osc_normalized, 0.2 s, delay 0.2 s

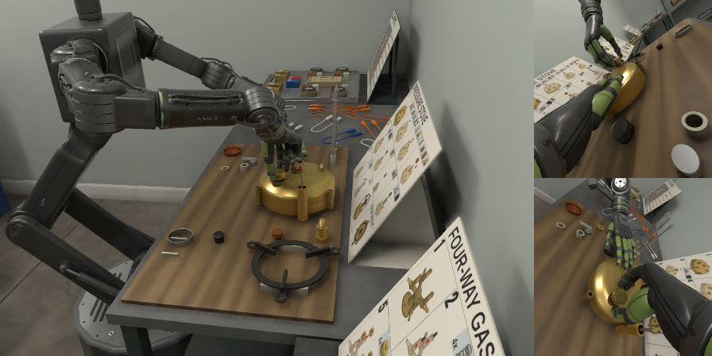R 500 -332 112, 0 1 -100, 43 90 1, 40, tips 15 20 124, 24 74 125, 6 75 125, -10 40 66, -21 39 59. L 512 -157 28, 9 -40 -91, -16 90 -41, 30, tips 55 -104 74, 27 -143 97, 4 -154 102, -18 -145 98, -40 -123 85. Base. Camera 492 -1297 601, -2 89 -46, 100 -1 -5

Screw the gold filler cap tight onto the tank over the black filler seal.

[0.000, -0.004, -0.010, 0.000, 0.000, 0.000, 0.17, 0.000, 0.000, 0.000, 0.000, 0.000, 0.000, 0.000, 0.000, 0.000, 0.000, 0.000, 0.000, 0.000, 0.000, 0.000, 0.000, 0.000, 0.000, 0.000, 0.000, 0.000, 0.70, 0.000, 0.000, 0.000, 0.000, 0.000, 0.000, 0.000, 0.000, 0.000, 0.000, 0.000, 0.000, 0.000, 0.000, 0.000, 0.000, 0.000, 0.000]
